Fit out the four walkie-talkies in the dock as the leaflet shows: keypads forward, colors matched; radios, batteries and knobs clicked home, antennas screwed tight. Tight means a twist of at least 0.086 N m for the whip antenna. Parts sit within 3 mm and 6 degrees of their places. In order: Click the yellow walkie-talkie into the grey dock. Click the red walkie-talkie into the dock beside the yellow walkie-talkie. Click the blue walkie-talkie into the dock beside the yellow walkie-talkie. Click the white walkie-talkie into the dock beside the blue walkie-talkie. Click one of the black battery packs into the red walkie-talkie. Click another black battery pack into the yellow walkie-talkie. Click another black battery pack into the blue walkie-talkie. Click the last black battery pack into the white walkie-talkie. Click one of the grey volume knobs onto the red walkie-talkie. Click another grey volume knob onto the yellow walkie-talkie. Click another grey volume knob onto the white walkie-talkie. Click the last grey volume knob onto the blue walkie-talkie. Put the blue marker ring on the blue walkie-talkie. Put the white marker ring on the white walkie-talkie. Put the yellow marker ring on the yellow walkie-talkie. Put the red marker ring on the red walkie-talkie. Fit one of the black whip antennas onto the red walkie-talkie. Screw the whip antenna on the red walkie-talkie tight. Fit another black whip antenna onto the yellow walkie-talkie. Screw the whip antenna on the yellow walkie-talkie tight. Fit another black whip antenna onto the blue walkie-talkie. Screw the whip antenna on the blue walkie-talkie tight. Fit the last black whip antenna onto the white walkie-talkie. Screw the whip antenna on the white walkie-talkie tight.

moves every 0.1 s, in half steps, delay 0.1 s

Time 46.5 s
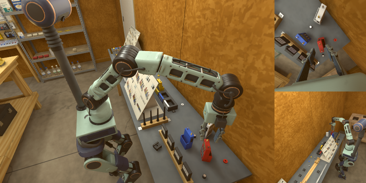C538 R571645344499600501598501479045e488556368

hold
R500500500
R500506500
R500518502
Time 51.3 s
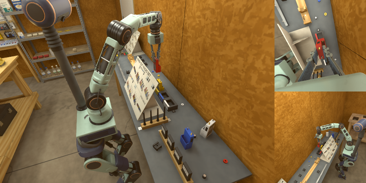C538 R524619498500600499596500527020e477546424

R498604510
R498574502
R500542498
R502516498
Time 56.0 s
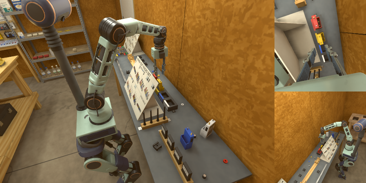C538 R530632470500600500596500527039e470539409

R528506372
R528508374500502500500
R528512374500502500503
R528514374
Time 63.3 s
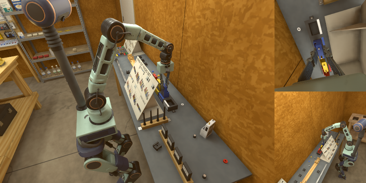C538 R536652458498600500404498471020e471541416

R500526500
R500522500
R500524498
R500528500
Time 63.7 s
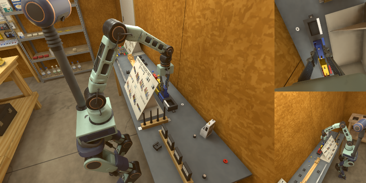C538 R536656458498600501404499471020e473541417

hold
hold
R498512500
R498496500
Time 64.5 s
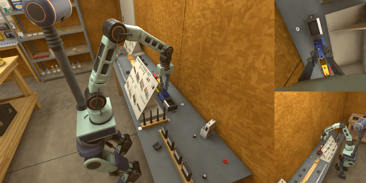C538 R536656458499600501404499471020e472541417

hold
hold
R500502500
R500494498
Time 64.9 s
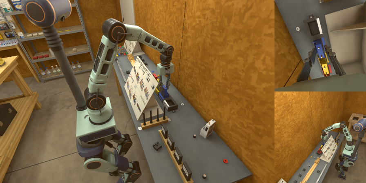C538 R536655459498600501404499471036e472541417

R498476498
R500452498
R502432498500498500500
R512428482500486500500
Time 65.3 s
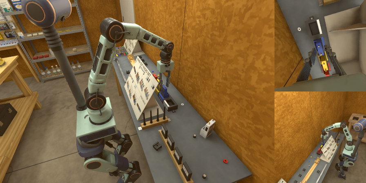C538 R536647458498600501404498471036e470540416

R527442452500468498500
R547460421502452496500
R559474401502438496500
R566484389502428496504
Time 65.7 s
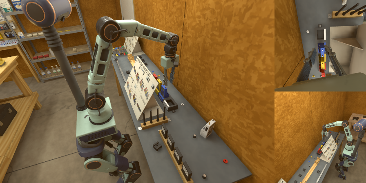C538 R543636446500600502416501446036e467538411

R568494389500426496500
R566498389500426494506
R566500387498426492500e533516452
R568504385498424492500
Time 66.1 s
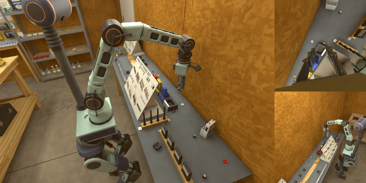C538 R558634422502600504457505410042e472539403

R568508385498424492500
R568512389498426490504
R568516387498426490500
R564524393496430490500
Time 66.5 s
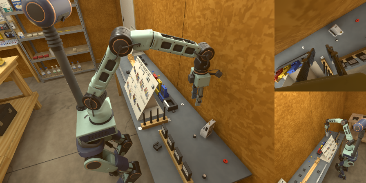C538 R573636397506600506512506401046e481545391

R562534397496432490500
R551534419496444492500
R533532446496464494500
R518522474498480496500
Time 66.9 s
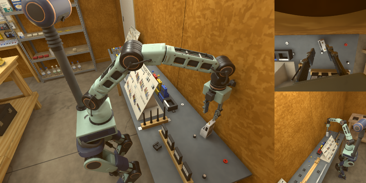C538 R585643377508599508554502416046e492555379

R508508490
hold
hold
hold
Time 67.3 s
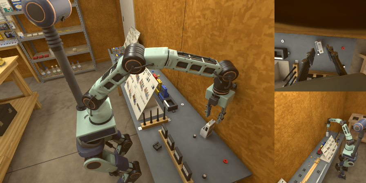C538 R587645375509599508559501419046e494558377

hold
R498514502
R496528502500500498500
R496544500
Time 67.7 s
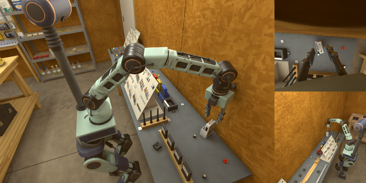C538 R586647375509599508559501419046e494558377

R498550500
R500548500
R500536500
R500522500
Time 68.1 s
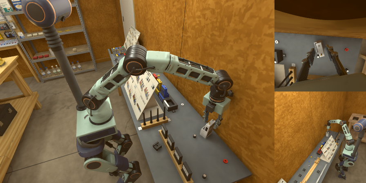C538 R586656375510599508558500419046e495559376

R500510500498500500460
R500504502498500500460
R500500502500500500460
R500500500500500500466
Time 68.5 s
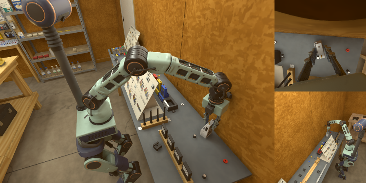C538 R586659375510599507558500419028e495560376

hold
hold
R500498500
R500484500
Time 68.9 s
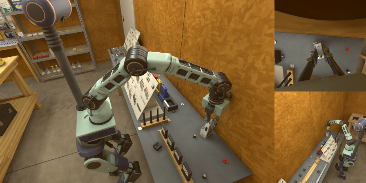C538 R586659375510599507558500419020e495560376

R500464502
R494434510500508500500
R484414522500520502500
R469410544500538504500
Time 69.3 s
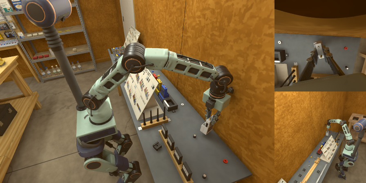C538 R585649377510599507555500416020e493558377

R455422565500556504500
R441444585500572506500
R435462593500580506500
R435480597500584504500
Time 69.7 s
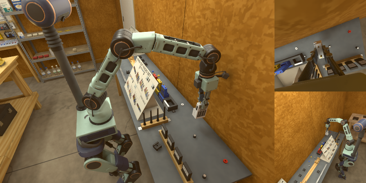C538 R574634392509600502513501401020e483547388

R433490599500588504500
R429500601500588502500
R429506601498588502500
R431512599498588500500e468486534
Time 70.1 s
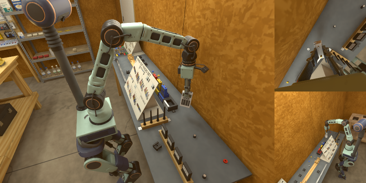C538 R560632413507600496450500413020e472539400

R437518597498584498500
R441528589498578496500
R449536577498568496500
R465538549500544498500
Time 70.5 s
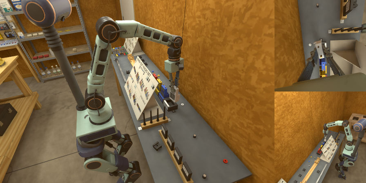C538 R546637433504599490410499457020e466537408

R482536524500522500500
R494522508
R500506502502502500500
hold
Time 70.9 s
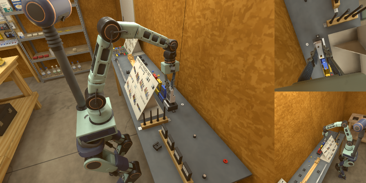C538 R542644439503599489404499471020e467538412

hold
R500510498
R500520496498502500500
R500520496
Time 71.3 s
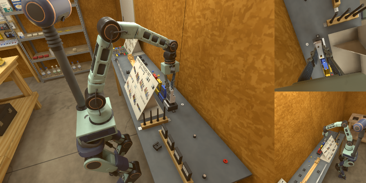C538 R542645438503599489404500471020e467538412

R500516500
R500514500
R500516500
R500520500
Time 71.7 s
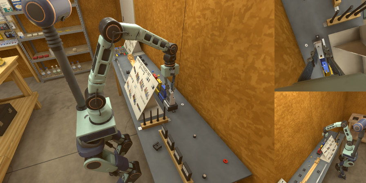C538 R542649438503599488404500472020e469539413

R498526500
R500528500
R500526500
R500524500
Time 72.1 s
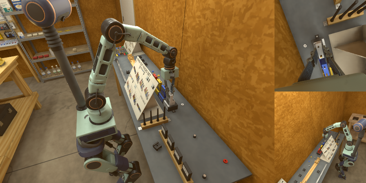C538 R542654438503599488404500472020e471540413

R500524500
R500526500
R502530500500500500500
hold
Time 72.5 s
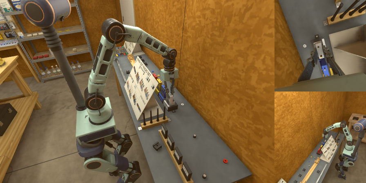C538 R542656438503599489404500472020e472540414

hold
R500512500
R500496500
R500494500
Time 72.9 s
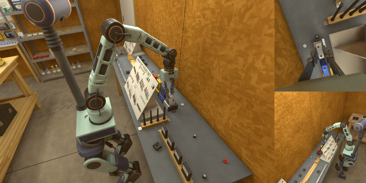C538 R542656438504599489404500472020e471540414

hold
hold
R502494500500500500516
hold
hold
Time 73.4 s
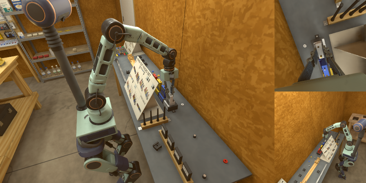C538 R542656438504599489404500472021e471540414

hold
hold
hold
R498492500
R498476500
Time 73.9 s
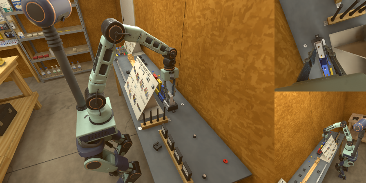C538 R542655438504599489404500472036e471540414

R500452498
R500430496500498502500
R496424478500484504500
R487434448500464506500
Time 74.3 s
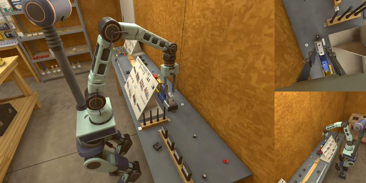C538 R542645438504599489404500471036e467538412

R481452416502442508510
R474470390504424510500
R472486374504414510519
R470500372502410508500
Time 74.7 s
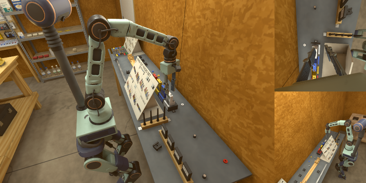C538 R539634421503600492423497436044e457533404

R472518374502410508509
R472532378502414508500
R474548382504416506505
R474558394504424504500
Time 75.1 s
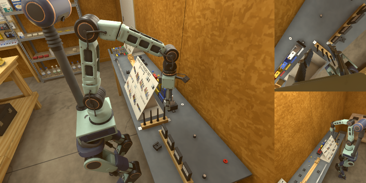C538 R533637394501600497478497402064e450532398

R481558418502440504500
R487546444500460502500
R494528472498478500500
hold
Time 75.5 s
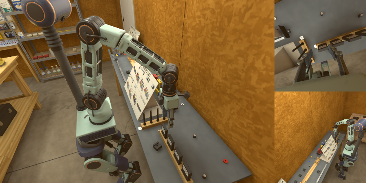C538 R529648376500600501523501403066e455533394

hold
R500500500500500500500
R500500500
hold
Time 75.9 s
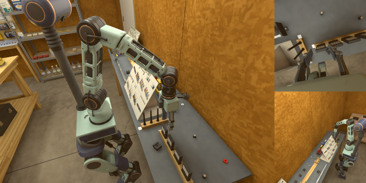C538 R528650374500600500526500404066e455533393

R498508500500498500500
R492524498500496500500
R490538498500496500500
R494542498
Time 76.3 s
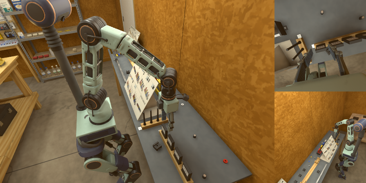C538 R527652374500600500528500404066e456533393

R498534500
R500520500
R500508500500500500460
R500502500500500500460
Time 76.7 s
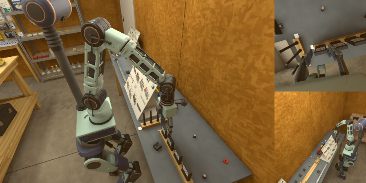C538 R527659374500600500529500404066e460534392

R500500500500500500460
R500500500500500500460
R500500500500500500490
R500500500500500500490
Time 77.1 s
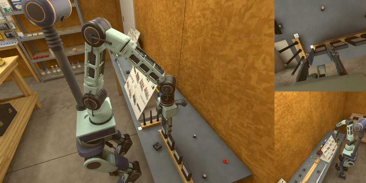C538 R527659374500600500529500404050e460535392

R500490500500500500490
R500474500
R500448500
R500416502
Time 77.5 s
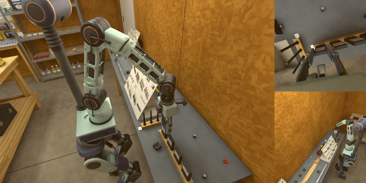C538 R527657374500600500529500404050e458534392

R504392512
R506382528
R513388550
R519402576
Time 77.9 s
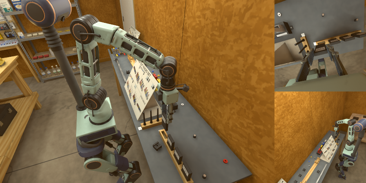C538 R527636377500600500529500404050e448531395

R523424602
R524446616
R522462624
R520472626
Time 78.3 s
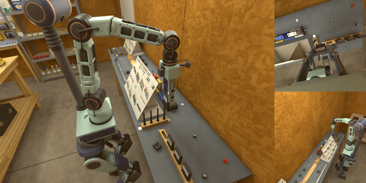C538 R532618397500600500529500404050e445531398

R518478630
R514484632
R512488632
R508490634
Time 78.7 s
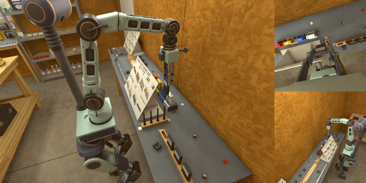C538 R535613425499600499529500404050e451532402

R504492634
R500496630
R496500632e548522533
R492506630
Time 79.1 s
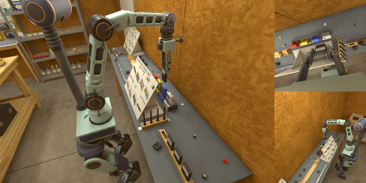C538 R536611454499600500529500404050e460535409

R490514632
R488522630
R486536622
R484554614
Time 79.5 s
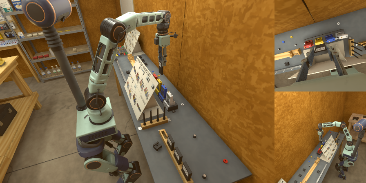C538 R534614482499600499529500404050e471542420

R485558590
R489548558
R494530528
R500512508
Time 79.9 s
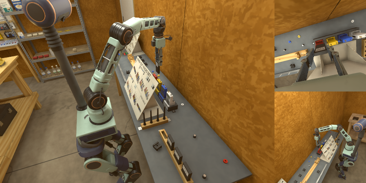C538 R530626502499600499529500404050e477549432

hold
hold
hold
R498510500
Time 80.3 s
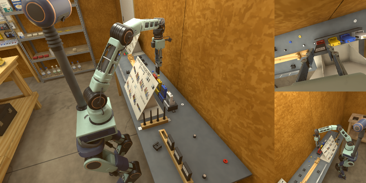C538 R530627503499600500529500404050e477550432

R496526498
R498546498502500500500
R500558500
R498554500
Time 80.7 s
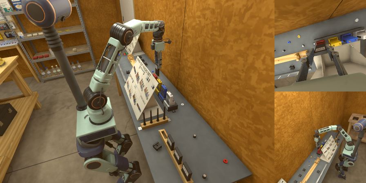C538 R529633503499600501529501404050e478550432

R496540500
R498524498
R500518498
R500516500
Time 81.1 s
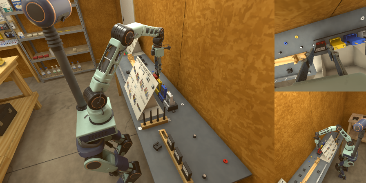C538 R529642503499600501529501404050e479551433

R498518500
R498522500
R500528500
R500530500
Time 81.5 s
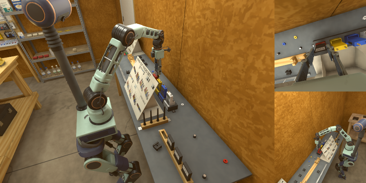C538 R529646503500600501529501404050e479551433

R500528500
R498530502
R498532502
R498536502
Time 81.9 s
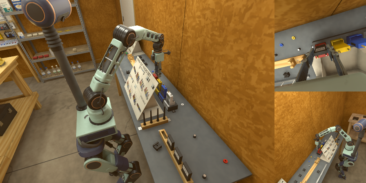C538 R529651502500600501528501404050e480553434

R498538502
R498530502
R498524500
hold
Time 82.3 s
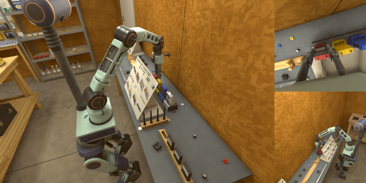C538 R529655503500600501528501404050e481554435

hold
R498510500
R498498500
R498494500
hold
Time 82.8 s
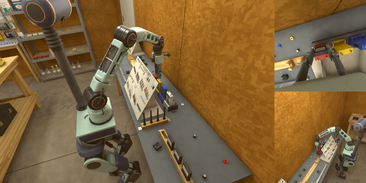C538 R529655503500600501528501404050e481554435

hold
R498496500500500500512
hold
R500496500
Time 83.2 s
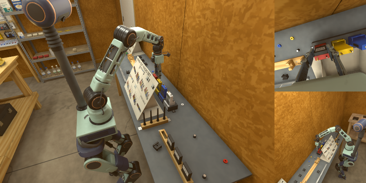C538 R529655503500600501528501404055e481553435

hold
R500492500
R500478500
R500454500
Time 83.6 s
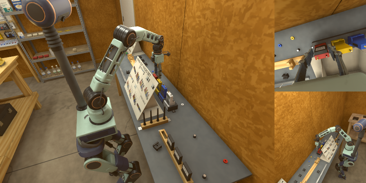C538 R529653503500600501528501404062e481553434

R500430498
R504418480
R509422450
R519434418
